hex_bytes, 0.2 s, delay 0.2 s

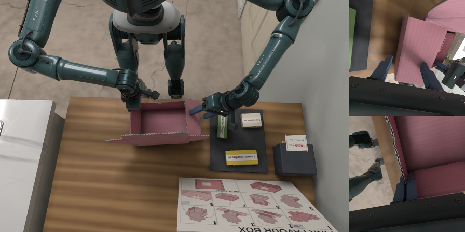R -166 868 341, 1 100 -1, 4 -1 -100, 2. L 74 826 287, -64 77 -4, -77 -64 -3, 63. Base. Camera 920, -2 95 32, 100 3 0

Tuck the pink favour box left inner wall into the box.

800800800800800800FFA7FE88C8848A380780485E800800800
